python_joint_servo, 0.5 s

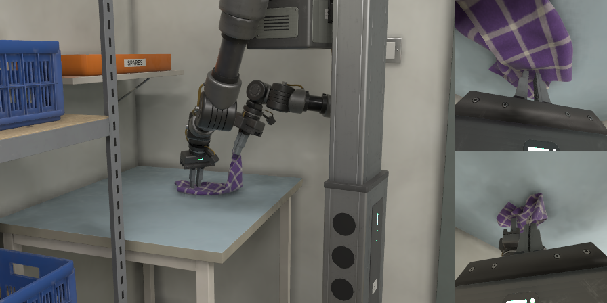R joints -17 4 -31 123 34 -84 -78, 328 -117 919, 31 21 -93, -92 31 -24, 2. L joints 20 -7 -48 62 -13 -63 29, 464 -65 802, 24 -17 -96, 54 84 -1, 12. Torso joints 945. Base. Camera -532 1389 1236, 50 -85 -18, -86 -51 -1
right.servo_j([-0.289, 0.072, -0.547, 2.149, 0.594, -1.458, -1.364])
right.gripper.move(0.002)
left.servo_j([0.343, -0.121, -0.843, 1.077, -0.218, -1.094, 0.506])
left.gripper.move(0.012)
torso.move(0.945)
base.move(0.000, 0.000, 0.000)

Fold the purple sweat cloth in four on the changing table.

right.gripper.move(0.001)
left.servo_j([0.343, -0.121, -0.843, 1.076, -0.218, -1.093, 0.506])
left.gripper.move(0.006)
